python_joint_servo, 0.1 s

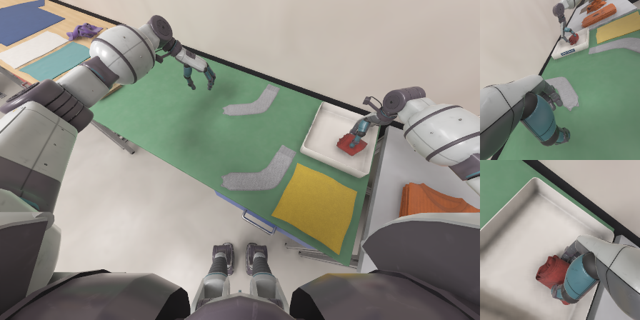R joints 30 63 -28 89 63 -82 41, 548 -541 848, -49 28 -83, 72 -41 -56, 40, tips 21 28 153, 30 89 155, 6 89 155. L joints 76 35 -67 63 103 -72 -67, 801 191 963, 0 0 -100, -8 100 0, 56, tips 21 -20 153, 30 -96 155, 6 -97 154. Torso joints 554. Base. Head 0 63. Camera 111 0 1514, 45 0 -89, 0 -100 0
right.servo_j([0.526, 1.094, -0.488, 1.550, 1.093, -1.430, 0.720])
right.gripper.move(0.040)
right.move_thumb(0.021, 0.028, 0.153)
right.move_index(0.030, 0.089, 0.155)
right.move_middle(0.006, 0.089, 0.155)
left.servo_j([1.329, 0.609, -1.171, 1.092, 1.794, -1.256, -1.178])
left.gripper.move(0.056)
left.move_thumb(0.021, -0.020, 0.153)
left.move_index(0.030, -0.096, 0.155)
left.move_middle(0.006, -0.097, 0.154)
torso.move(0.554)
base.move(0.000, 0.000, 0.000)
head.move(0.001, 1.099)

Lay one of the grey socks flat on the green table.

right.servo_j([0.527, 1.096, -0.487, 1.553, 1.094, -1.433, 0.721])
right.gripper.move(0.045)
right.move_thumb(0.021, 0.024, 0.153)
right.move_index(0.030, 0.092, 0.155)
right.move_middle(0.006, 0.092, 0.155)
left.gripper.move(0.057)
left.move_thumb(0.021, -0.019, 0.153)
